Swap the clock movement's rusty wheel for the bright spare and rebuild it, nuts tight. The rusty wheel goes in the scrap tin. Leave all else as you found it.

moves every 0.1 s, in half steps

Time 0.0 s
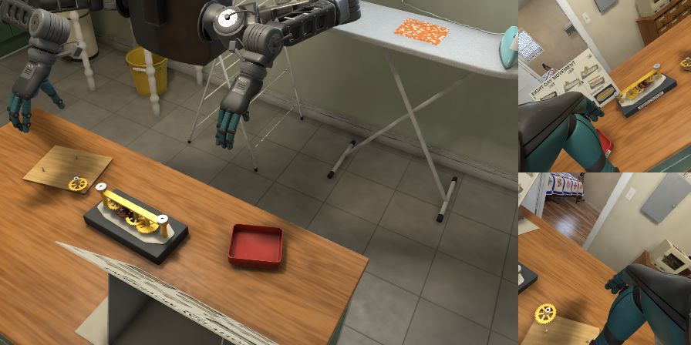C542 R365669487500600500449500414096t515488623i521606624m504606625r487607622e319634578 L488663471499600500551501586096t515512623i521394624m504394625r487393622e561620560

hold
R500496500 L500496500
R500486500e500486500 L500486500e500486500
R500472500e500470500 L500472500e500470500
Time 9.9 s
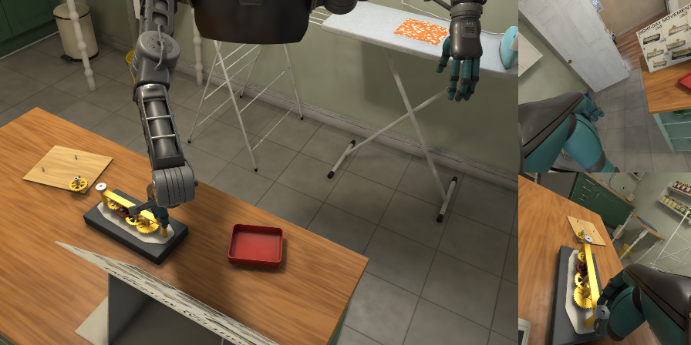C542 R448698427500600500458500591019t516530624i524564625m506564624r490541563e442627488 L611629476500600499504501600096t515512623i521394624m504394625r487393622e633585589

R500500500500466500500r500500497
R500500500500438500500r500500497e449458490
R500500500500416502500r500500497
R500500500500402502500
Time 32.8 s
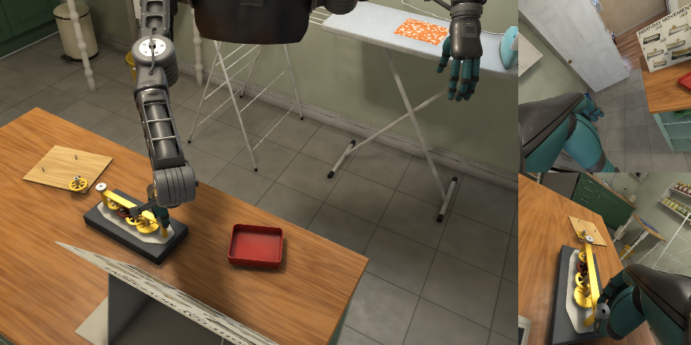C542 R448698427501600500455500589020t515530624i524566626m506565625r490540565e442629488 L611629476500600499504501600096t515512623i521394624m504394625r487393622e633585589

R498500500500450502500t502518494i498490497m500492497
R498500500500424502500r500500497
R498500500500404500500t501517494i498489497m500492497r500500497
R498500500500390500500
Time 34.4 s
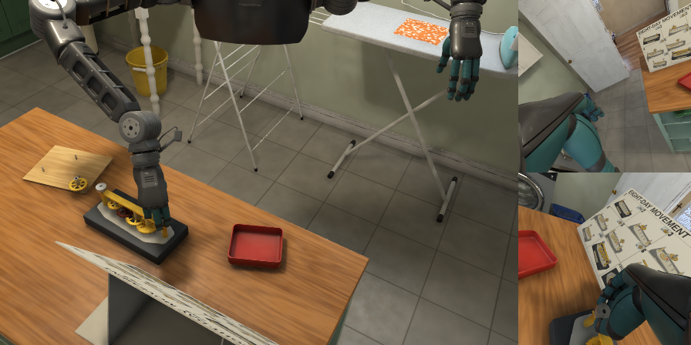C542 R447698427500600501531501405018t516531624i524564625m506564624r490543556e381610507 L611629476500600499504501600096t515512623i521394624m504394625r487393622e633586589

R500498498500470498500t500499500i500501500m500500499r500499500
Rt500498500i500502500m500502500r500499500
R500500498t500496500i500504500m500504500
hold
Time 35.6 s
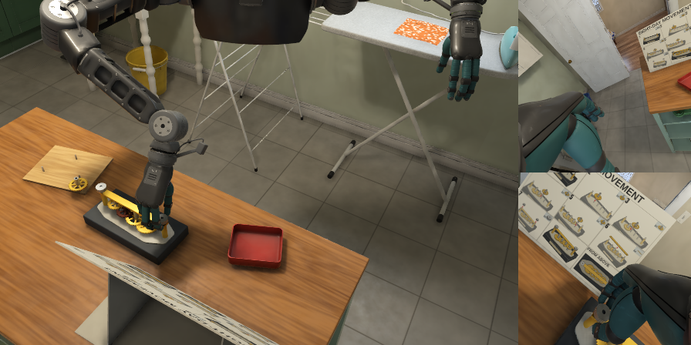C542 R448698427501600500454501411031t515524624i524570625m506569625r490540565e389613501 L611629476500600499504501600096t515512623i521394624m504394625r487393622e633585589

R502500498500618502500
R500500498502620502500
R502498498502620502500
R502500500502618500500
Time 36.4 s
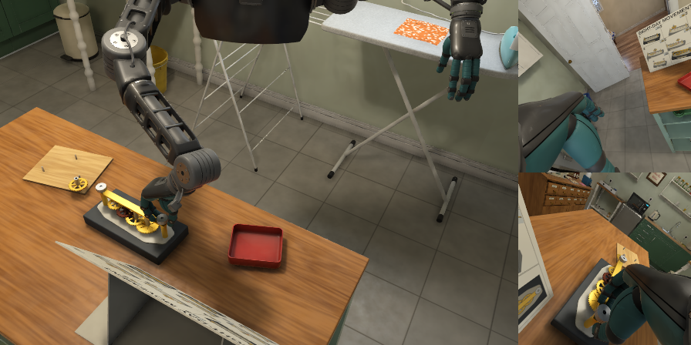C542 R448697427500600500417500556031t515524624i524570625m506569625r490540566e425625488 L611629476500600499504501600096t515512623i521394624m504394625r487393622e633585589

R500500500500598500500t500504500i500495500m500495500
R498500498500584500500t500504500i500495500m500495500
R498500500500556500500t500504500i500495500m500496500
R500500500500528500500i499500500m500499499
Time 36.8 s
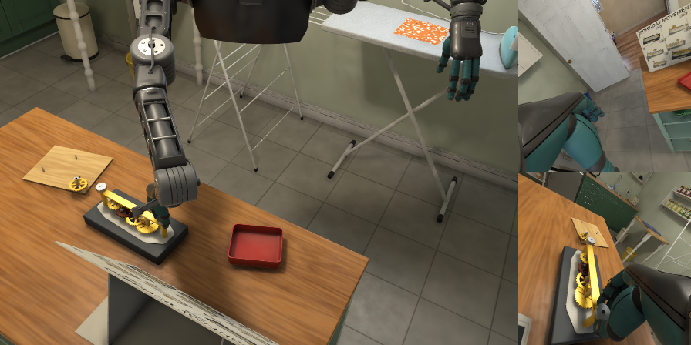C542 R448697427501600500455500589022t515529624i524565626m506565626r490540566e441629488 L611629476500600499504501600096t515512623i521394624m504394625r487393622e633585589

R498500498500490500500t500501500i499498499m500498499
R500500498500458500500t501506498i499495498m500495498r500500499
R498500500498430500500t501513496i499491498m500491497r500500497
R498498500498408500500t501517495i499489497m500490496
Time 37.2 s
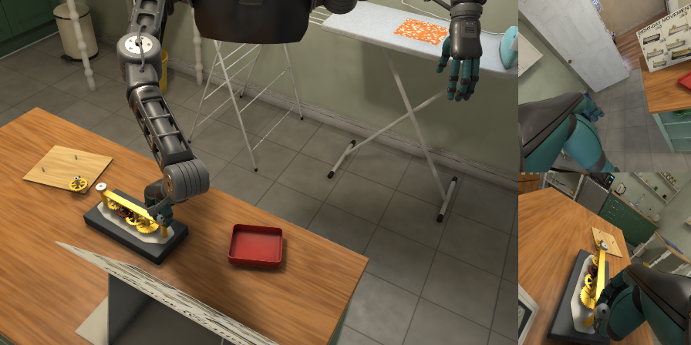C542 R448698427501600500428500570019t516530624i524564625m506563625r490540564e434628488 L611629476500600499504501600096t515512623i521394624m504394625r487393622e633585589

R498498500500392500500r500500497
R498498500500384502500r500500497
R498498500500382500500
R498500500500382500500r500500497
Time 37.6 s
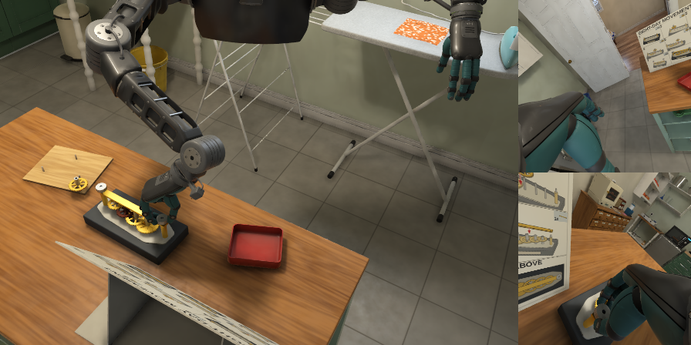C542 R448698427500600501400500495018t516530624i524563625m506563625r490540560e416621489 L611629476499600499504501600096t515512623i521394624m504394625r487393622e633585589

R498500500500384500500
R498498500500384498500r500501497
R498500500500382498500
R500500500500382498500
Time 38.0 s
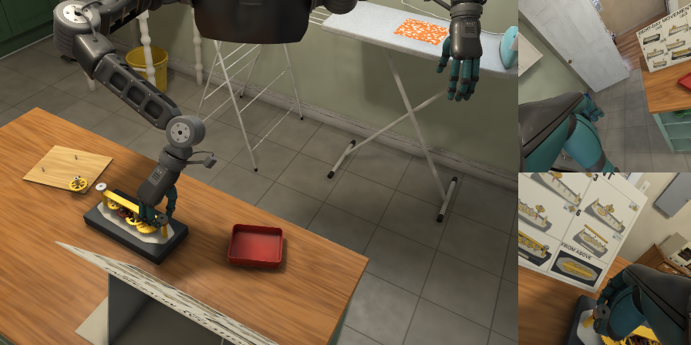C542 R447698427500600501437501422018t516530624i524563625m506563625r490541557e398614496 L611629476499600499504501600096t515512623i521394624m504394625r487393622e633585589

R500500500500382498500r500501499e422472549 Le500502500
R500500500500382498500
R500498500498388498500
R500500500500404498500r500501499
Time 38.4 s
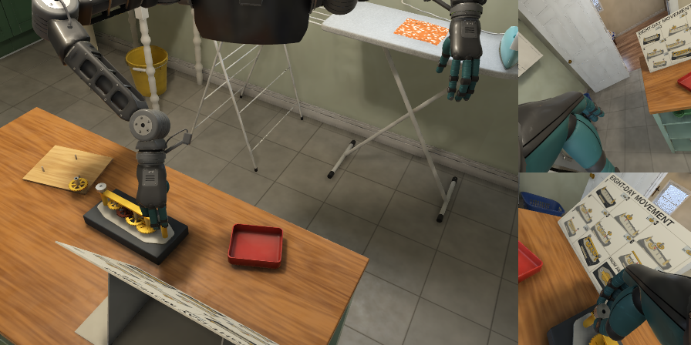C542 R447697427500600501513501401018t516531624i524564625m506563625r490542556e384609505 L611629476499600499504501600096t515512623i521394624m504394625r487393622e633585589

R500500500500428498500t500510497i499494498m500495498
R500498500498460498500t500501500i500499500m500499500r500500501e495484505
Rt500498500i500501500m500501500r500499501
Rt500496500i500503500m500503500
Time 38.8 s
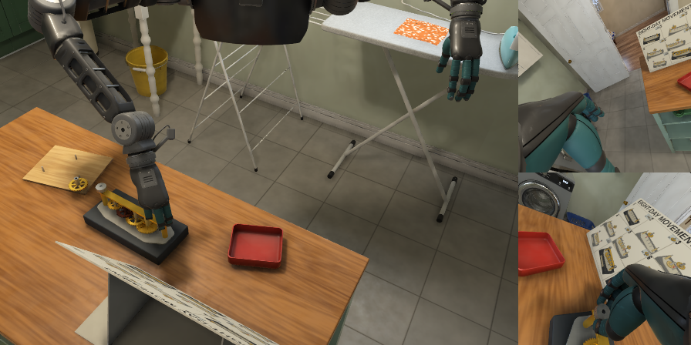C542 R447697427500600500538500407022t516529624i525566625m506565625r490542557e382606507 L611629476500600499504501600096t515512623i521394624m504394625r487393622e633586589

Rt500495500i500504500m500504500
hold
Rm500502500r500499502
R500502498502512500500t499499500i499501500m500501500r500499505
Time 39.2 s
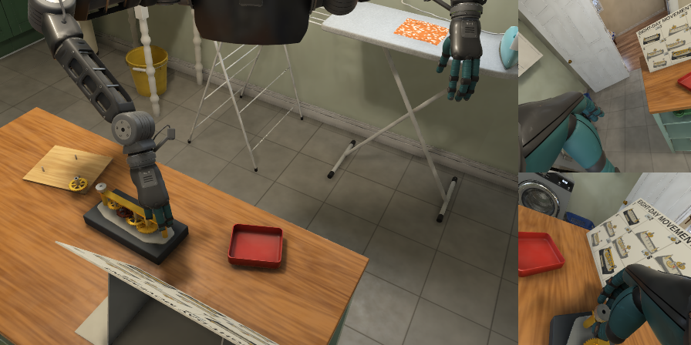C542 R447697427500600500537500407029t516525624i525569625m506569625r490541558e382606507 L611629476500600499504501600096t515512623i521394624m504394625r487393622e633586589

R500502500502538500500m500501500r500499506
R502502500502568500500r500499506
R502500500500596500500t500499500
R502500498498612500500r500500503
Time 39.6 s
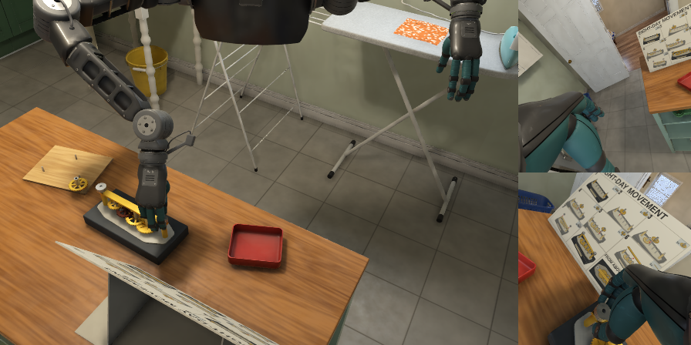C542 R447698428501600501485502401030t515524624i524570625m506569626r490540565e385610504 L611629476500600499504501600096t515512623i521394624m504394625r487393622e633586589

R502498498498616502500e571516450
R502500498500618502500
R502498498500618502500
R502502500502618502500
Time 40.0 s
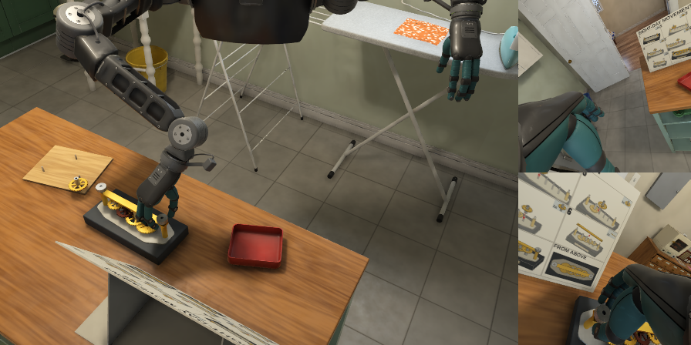C542 R447697427501600500417501445031t515524624i524570625m506569626r490540566e399614495 L611629476500600500504500600096t515512623i521394624m504394625r487393622e633585589

R502500500502618502500
R502500498502618500500
R502500498502616500500
R502500500502616500500
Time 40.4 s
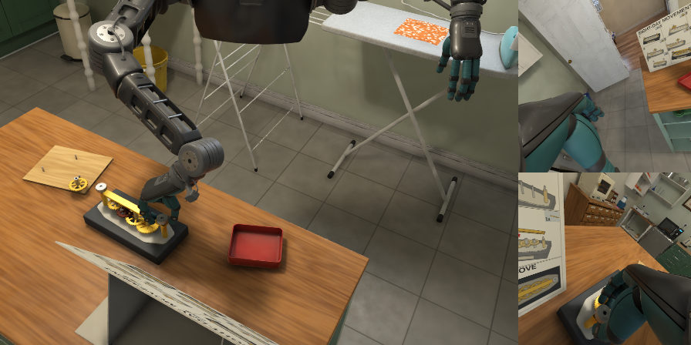C542 R448697427501600500403501525031t515524624i524570625m506569626r490540566e417622489 L611629476500600500504500600096t515512623i521394624m504394625r487393622e633585589

R502500500502616500500
R500500500500610500500t500504500i500495500m500494500
R498502500500594502500
R498500500500572502500t500504500i500494500m500494500
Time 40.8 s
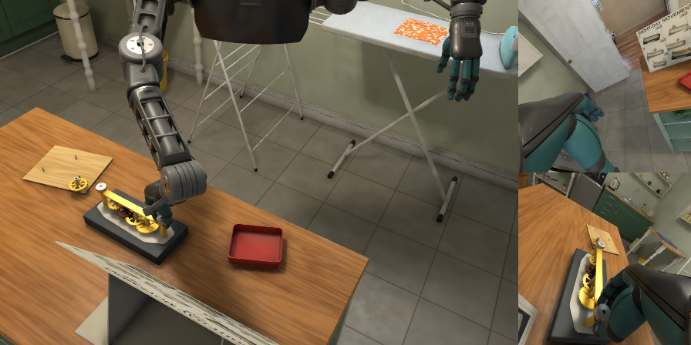C542 R448698427500600500445500583023t515527624i524565626m506565626r490540566e435628488 L611629476500600499504501600096t515512623i521394624m504394625r487393622e633585589

R500500498500542500500t500504501i500496500m500500499
R498500498500506500500t500503500i500499499
R500500498500464500500t500501499i499497499m500497499
R500500500500430500500t500507497i499493498m500493498r500500498
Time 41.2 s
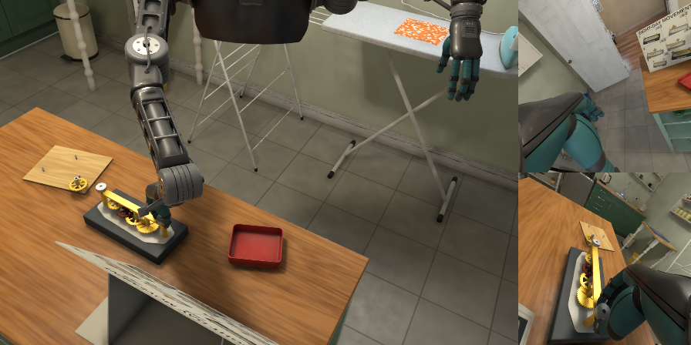C542 R448698427500600501440500580021t515529624i524565626m506565625r490540566e438628488 L611629476500600499504501600096t515512623i521394624m504394625r487393622e633585589

R498500500498404500500t501513496i498489497m499490497r500500497
R498498500498390500500t501517495i498489497m499490497r500500497
R500498500500384500500r500500497
R500500500500384500500m500492497r500500497
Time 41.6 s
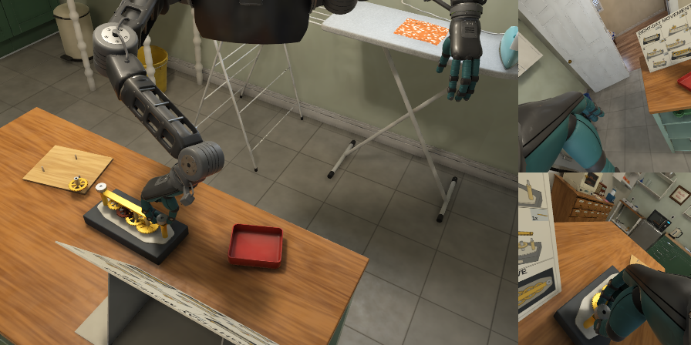C542 R448698427500600500401500515018t515530624i523563625m506562625r490540562e420623489 L611629476499600499504501600096t515512623i521394624m504394625r487393622e633585589

R500500500500384500500r500500497
R500500500500384500500r500500497
R500500500500384500500
R500500500500384498500i499491497r500501497
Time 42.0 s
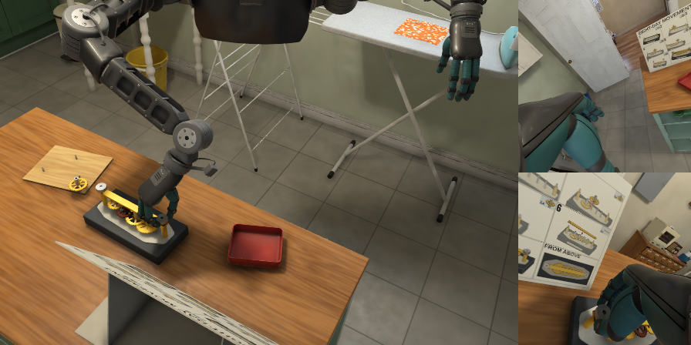C542 R448698427500600500422500437018t515530624i523563625m506562625r490540559e403615493 L611629476499600499504501600096t515512623i521394624m504394625r487393622e633585589

R500500502500384498500
R500500502500384498500
R500500502500384498500r500501499
R500500500500390498500
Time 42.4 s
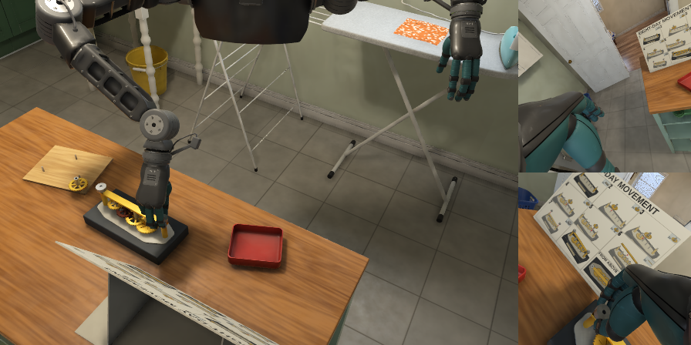C542 R447697427500600501493501400018t515530624i524563625m506562625r490542556e386610503 L611629476499600499504501600096t515512623i521394624m504394625r487393622e633585589

R500500502500404498500e469478526
R498500500500428498500t500510497i499494498m500495498
R500500500500462498500t500501500i500499500m500499500
Rt500498500i500501500m500501500
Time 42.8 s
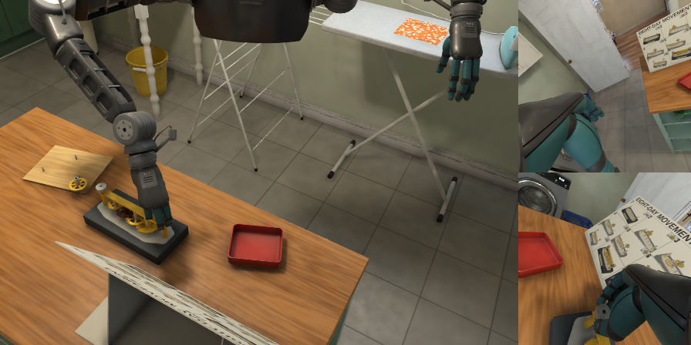C542 R447697427500600501536501407020t515529624i524564626m506564626r490542556e382606507 L611629476500600499504501600096t515512623i521394624m504394625r487393622e633584589

R500500500t500496500i500503500m500503500
R500500500500500500500t500495500i500505500m500506500r500499502
Rm500506499r500499505
Rr500498506
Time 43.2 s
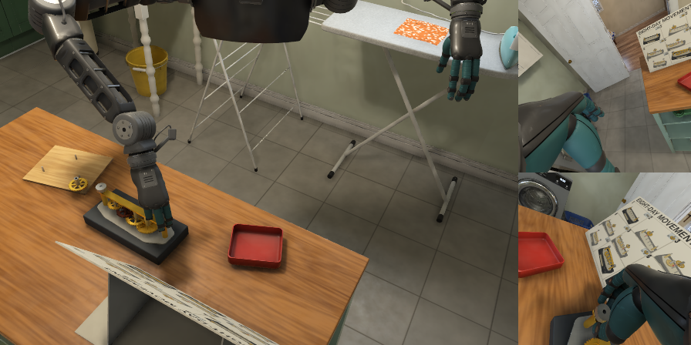C542 R447697427500600501536500407030t515525624i524569626m506570625r490541560e382606507 L611629476500600499504501600096t515512623i521394624m504394625r487393622e633584589

R500500500500512500500m501501500r500499506
R500502500502540500500r500500505
R500502500502570500500
R502500498500596500500e534520472
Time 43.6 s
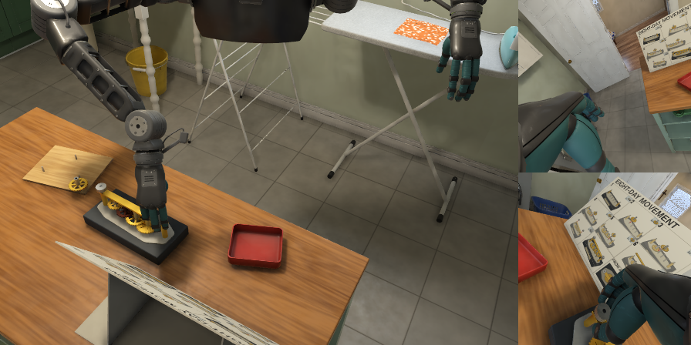C542 R447698427501600502502502400031t515524624i524570626m507570625r490540565e383609506 L611629476500600499504501600096t515512623i521394624m504394625r487393622e633584589

R502500498498610502500
R502500498500616502500
R502498498500618502500
R502498500500618502500e591522451
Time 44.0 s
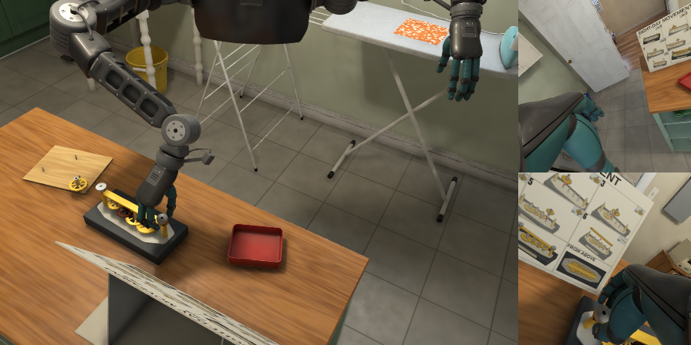C542 R447697427501600500428501430031t515524624i524570626m507570625r490541566e395613497 L611629476500600499504501600096t515512623i521394624m504394625r487393622e633585589

R502500500502618502500
R502500500502618500500
R502500500502618500500
R502500500502618502500
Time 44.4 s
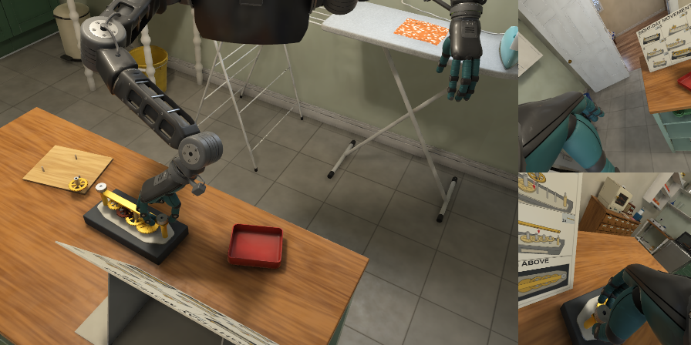C542 R448697427501600500400501507031t515524624i524570626m507570625r490541566e413620490 L611629476500600500504500600096t515512623i521394624m504394625r487393622e633585589

R502500498502618502500
R502500498500616500500
R500500500500610500500t500504500i500494500m500495500
R498500500500594500500
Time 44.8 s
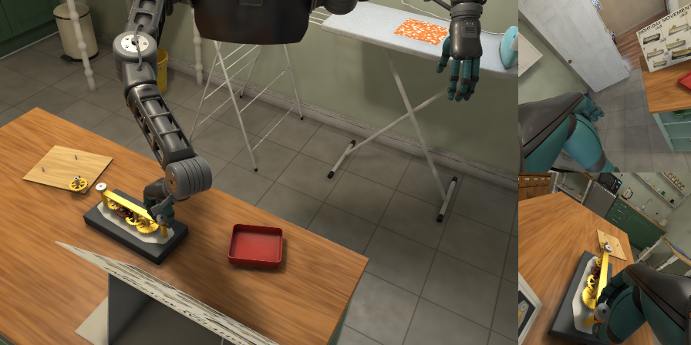C542 R448697427501600500436500577026t515526624i524567626m507568625r490541566e431627488 L611629476500600500504501600096t515512623i521394624m504394625r487393622e633585589

R498500500500570500500t500504500i500493499m500495500
R498500500500540500500t500503500i500498499m500495500
R500500498500510500500t500503501m499500500
R502500498500474500500t500503500i499497500m499498499
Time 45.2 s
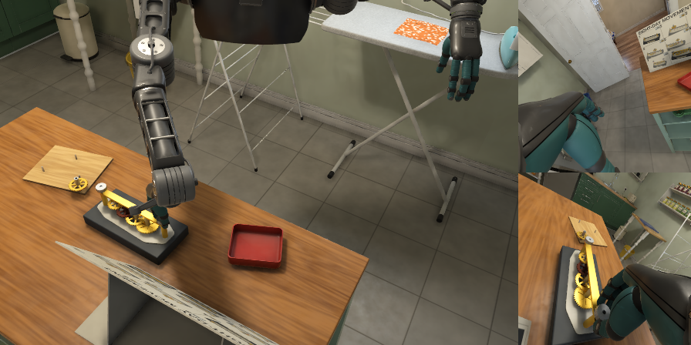C542 R448697427501600500455500589022t515529625i524565625m506566626r490541566e441629488 L611629476500600499504501600096t515512623i521394624m504394625r487393622e633585589

R502500498500444502500t501508498i499493499m500495498r500500498
R498500500500418502500t501511496i498490497m500492497r500500497
R500500500500398500500t501514495i498490497m500492497
R500500500500388498500t500515495i498489497m500492497r500500497
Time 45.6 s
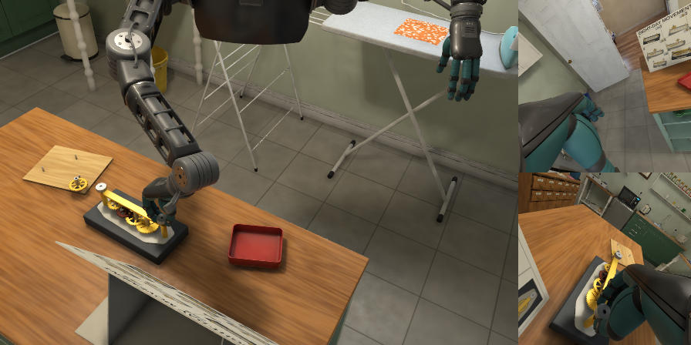C542 R448697427500600500411500546018t516531624i524564625m506564625r490541563e427626488 L611629476499600499504501600096t515512623i521394624m504394625r487393622e633585589

R500498500500384498500r500500497
R498498500498382500500
R498500500498382500500r500500497
R500500500500382500500
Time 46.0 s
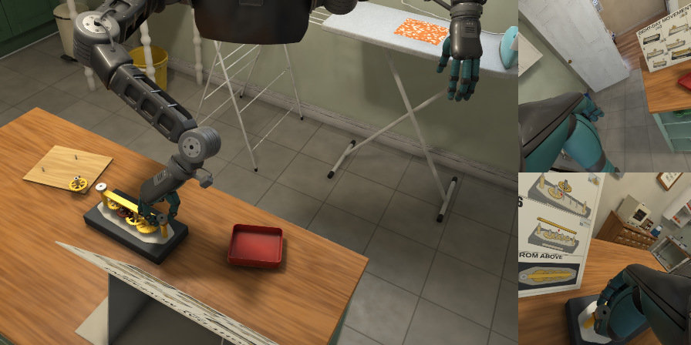C542 R448698427500600500406500465018t515530624i524562626m506563625r490541559e409617491 L611629476499600499504501600096t515512623i521394624m504394625r487393622e633585589

R500500500500382500500
R500500502500382498500i499492497r500501498
R498500502500382498500
R498498502500382498500
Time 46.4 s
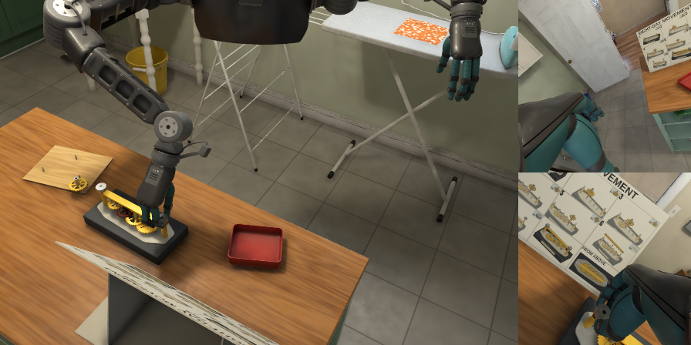C542 R447698427500600501465501406018t515530624i524562625m506563625r490542557e392611499 L611629476499600499504501600096t515512623i521394624m504394625r487393622e633585589

R498498500500382500500r500501499
R498496500500394500500
R498496500500414498500
R498496500500446496500e493478507
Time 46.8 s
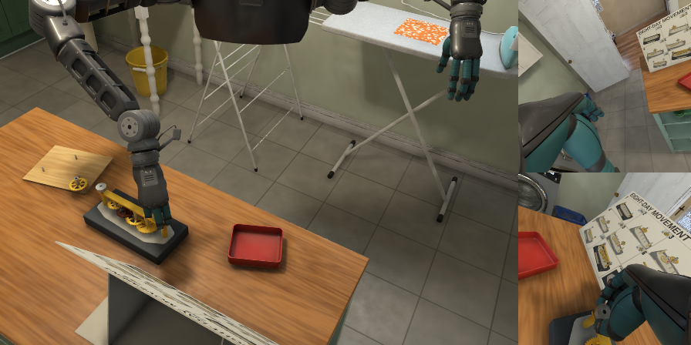C542 R447697427500600501533501406018t515530624i525563625m507564625r490542556e382608507 L611629476500600499504501600096t515512623i521394624m504394625r487393622e633585589

R498498498500478498500
R500498498
Rt502514496m499494498r499501500
Rt501510497i498494498m500495498
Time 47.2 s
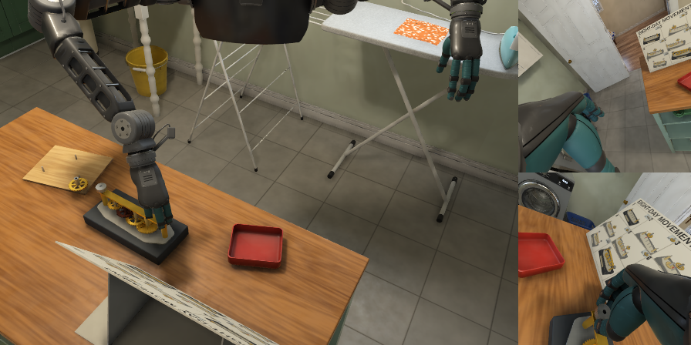C542 R447696427500600501538501407018t515530624i525563625m506564625r490543556e382606507 L611629476500600499504501600096t515512623i521394624m504394625r487393622e633585589

R502486504
R503472512
R511472540i499493498
R520486571
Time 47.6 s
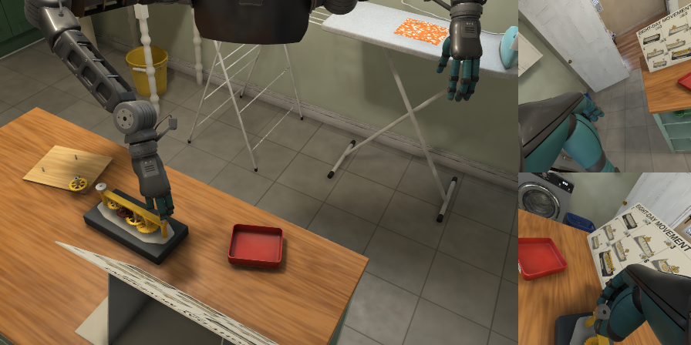C542 R449692433500600501537501407019t515530624i524563625m507563625r489543556e380604509 L611629476500600499504501600096t515512623i521394624m504394625r487393622e633585589

R529500594
R530508602t502512497i498493498
R527526590t502514496i498492498m499494498
R520548569t502516495i498491497m499493497
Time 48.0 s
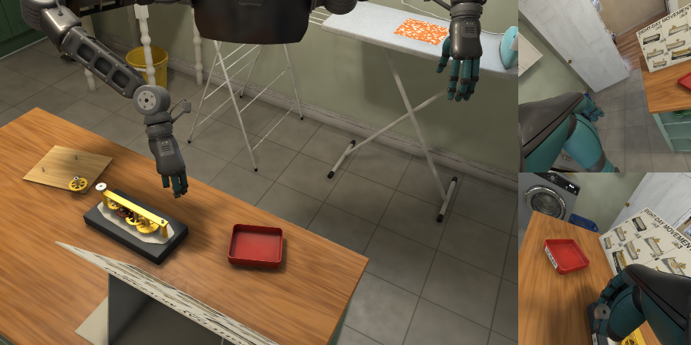C542 R455695452500600500537500407018t515530624i524563625m506563625r489543556e374607515 L611629476499600499504501600096t515512623i521394624m504394625r487393622e633585589

R513564542t501514496m500494498
R508568521t500510497i499493498m500496499
R503568506e514534486
R500566500e514528486
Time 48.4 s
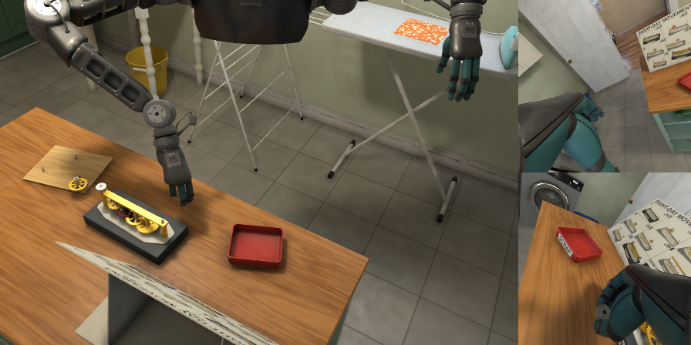C542 R456709456500600501537501407019t515530624i524563625m506563625r489543556e375615514 L611629476500600499504501600096t515512623i521394624m504394625r487393622e633585589

R500558500m500496498e511528489
R500550500e506534497
R500538500e502538504
R500526500t501509498i499494499e499530506
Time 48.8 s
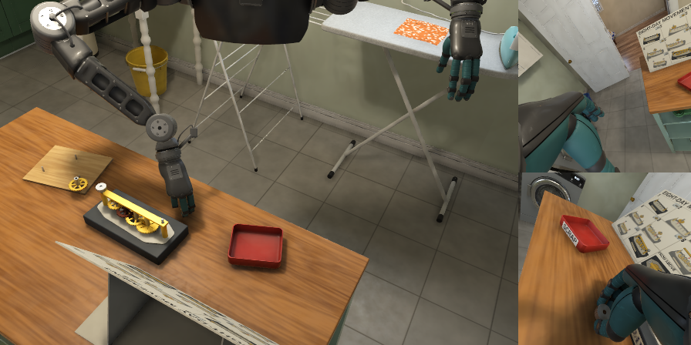C542 R456719456500600501537501407019t515530624i524563625m506563625r489543556e377622512 L611629476500600499504501600096t515512623i521394624m504394625r487393622e633585589

R498514500t500504499i500498499m500499499
Rt500499500i500501500m500501500
R500500500t500497500i500503500m500503500
Rt500496500i500505500m500505500
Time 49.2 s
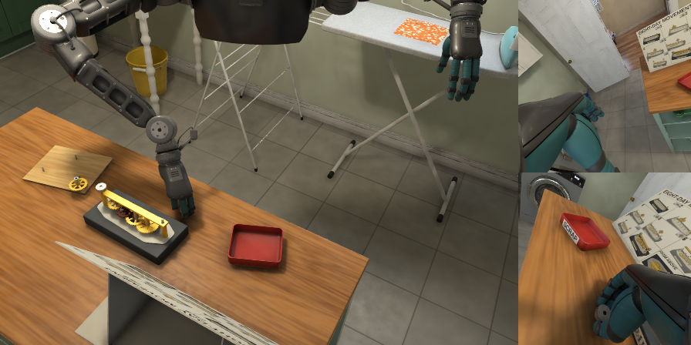C542 R456720456500600501537501407023t514527624i524564625m506566625r489543556e377624513 L611629476500600499504501600096t515512623i521394624m504394625r487393622e633585589

Rt500494500i500509500m500506500r500498504
Rt500496500i500507500r501497506
R500498500i500503500r501497507
R500482500r500499505
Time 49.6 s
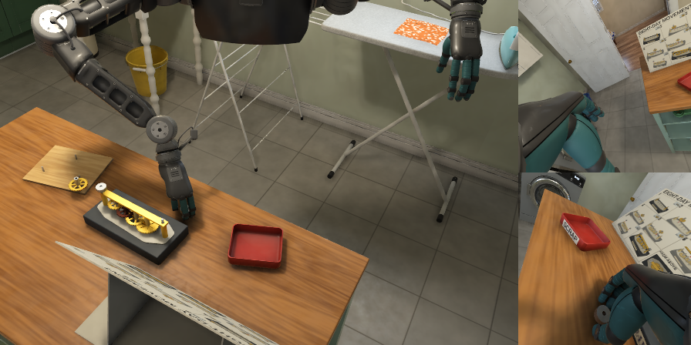C542 R456719456500600501537501407034t514523624i524572625m506571625r490540563e377623513 L611629476500600499504501600096t515512623i521394624m504394625r487393622e633585589

R500462500r500500504
R498444500
R500434500
R496426500500508500500
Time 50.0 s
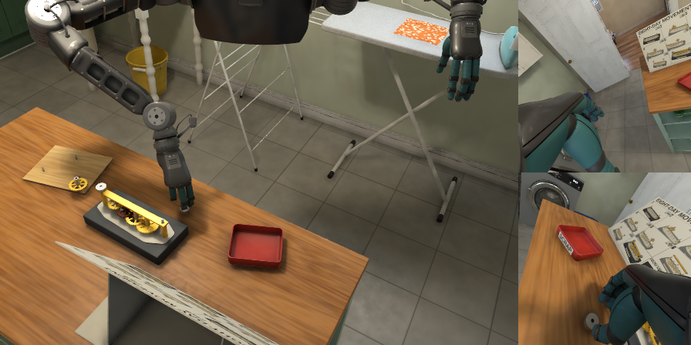C542 R456707456500600501537500407034t514522624i524572625m506571625r490540566e374618515 L611629476500600499504501600096t515512623i521394624m504394625r487393622e633585589

R494422499500518500500t501499500i500501500m500501500
R484428500502544500500
R476438499502570500500e500482496
R470458498500586500500
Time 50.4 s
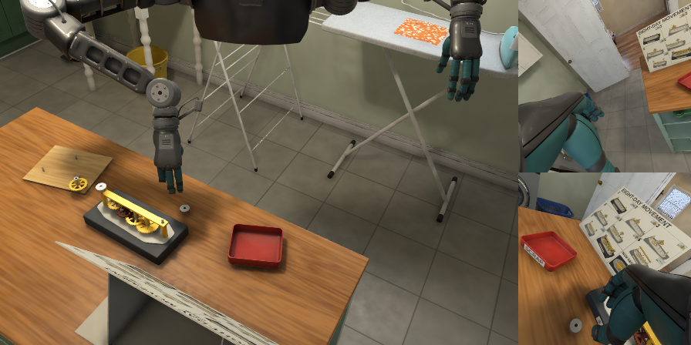C542 R452693456501600501501501400036t515521624i524572625m506572625r490540566e373613516 L611629476500600499504501600096t515512623i521394624m504394625r487393622e633586589

R468476498500592500500
R468490498500592500500
R468496496500592502500
R466498496502594502500
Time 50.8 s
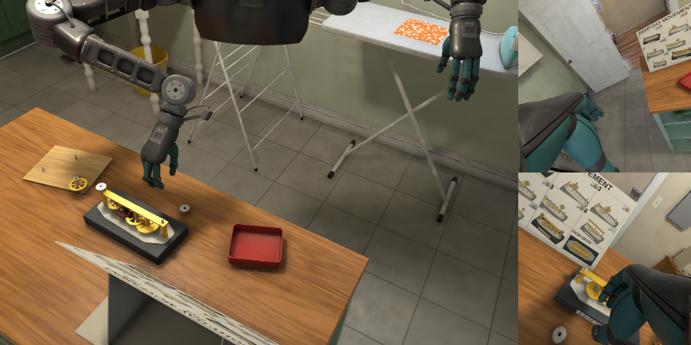C542 R445691455501600500440501420036t515521624i524573625m506572625r490540566e378615510 L611629476500600499504501600096t515512623i521394624m504394625r487393622e633586589

R468498498502594502500
R468500498502594502500
R468500498500594502500e540506469
R466500498500594502500e536478470
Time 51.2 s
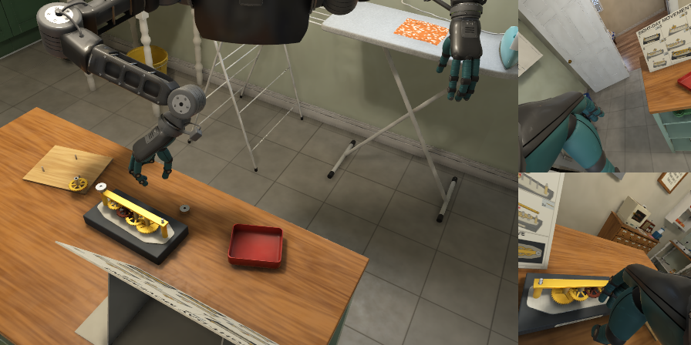C542 R438690455501600500403501475036t515521624i524573625m506572625r490540566e386618504 L611628476500600499504501600096t515512623i521394624m504394625r487393622e633585589

R466496496500592502500e536454470
R466496496502592500500e533450474 Le500502500
R466494498502592500500e528456481 Le500500500
R466496498500592500500e520468488
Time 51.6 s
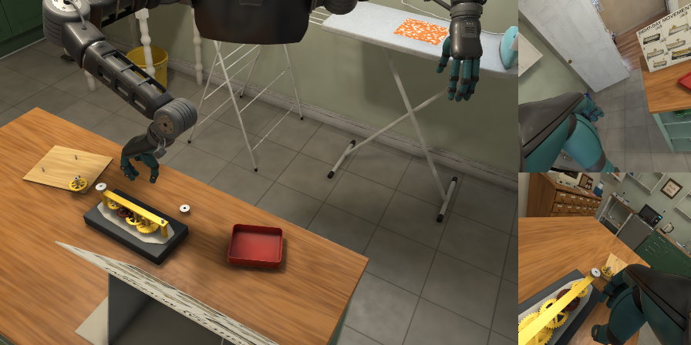C542 R431690455500600500408500539036t515521624i524573625m506572625r490540566e392609499 L611629476500600499504501600096t515512623i521394624m504394625r487393622e633585589

R468496498500592500500e511486493
R468496496500592500500e498502502
R466498498502592500500
R466498498502592500500
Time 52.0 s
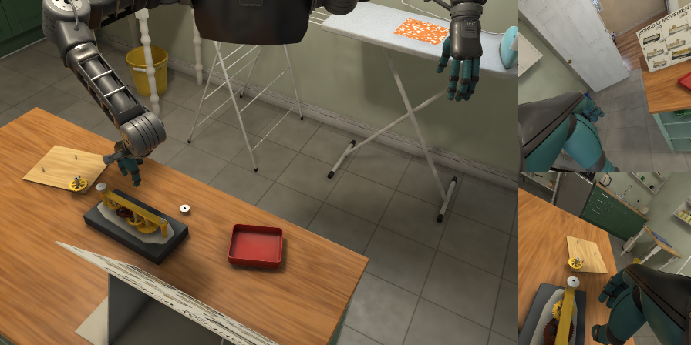C542 R425689454500600500452500588036t515521624i524573625m506572625r490540566e392609499 L611629476500600499504501600096t515512623i521394624m504394625r487393622e633586589

R466496498500592500500
R468496498500592500500
R466498498500592500500
R466498498500592500500
